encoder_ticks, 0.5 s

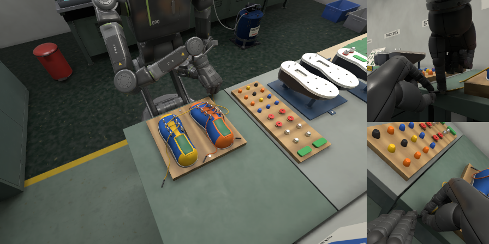R joints 56 9 -71 109 22 -93 68, 422 84 16, -2 9 -100, 97 23 0, 0, tips 10 40 125, 18 47 124, 6 44 65, -10 42 58, -21 41 53. L joints -5 12 -49 112 -92 -73 119, 400 98 5, 90 0 -43, -33 -63 -70, 0, tips 15 -38 124, 17 -53 125, 6 -44 65, -10 -41 58, -22 -41 53. Torso joints 238. Base. Camera 928 -292 604, -56 24 -80, 44 90 -4
2690,2155,1241,3288,2294,990,2816,0,10,40,125,18,47,124,6,44,65,-10,42,58,-21,41,53,1994,2185,1485,3326,997,1220,3401,0,15,-38,124,17,-53,125,6,-44,65,-10,-41,58,-22,-41,53,238,0,0,2048

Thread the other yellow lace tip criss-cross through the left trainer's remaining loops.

2718,2157,1278,3301,2331,959,2797,3,15,33,124,15,60,126,6,44,74,-10,41,63,-21,40,56,1994,2186,1487,3357,1008,1228,3370,0,15,-43,123,18,-48,123,6,-44,65,-10,-41,58,-21,-41,52,238,0,0,2048
